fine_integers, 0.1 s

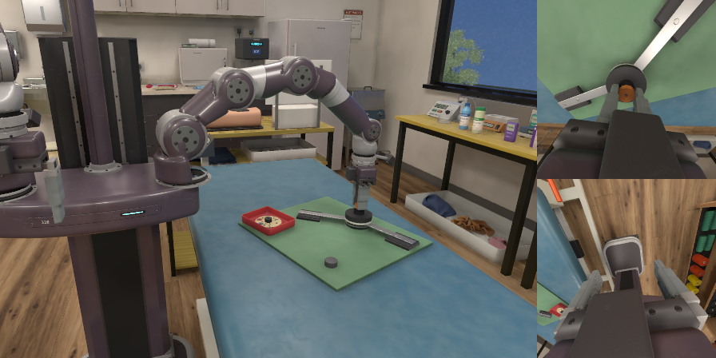R 341 -75 277, 0 0 -100, 0 -100 0, 94. L 23 701 79, 0 0 -100, -98 18 0, 29. Base. Camera 943 119 518, -90 29 -33, 30 95 1
34073,-7508,27670,31404,-1,-9,9400,2337,70141,7891,-20026,24126,11,2877,0,0,0

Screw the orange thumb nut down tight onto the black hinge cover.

34089,-7466,27665,31409,0,-12,9400,2394,70085,7685,-19771,24248,71,2292,8,0,-4
